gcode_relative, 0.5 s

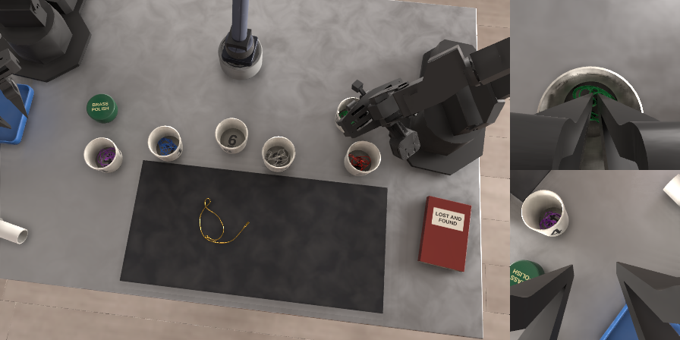R 294 -359 146, 28 32 -90, 75 -67 -1, 34. L 83 273 39, -23 -28 -93, -78 63 0, 4. Camera 451 153 831, -23 -7 -97, -24 97 -1

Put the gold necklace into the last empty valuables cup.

T2 G91 G1 X0.1 Y0.5 Z-1.0 A0.1 B0.0 C0.1 S12.0
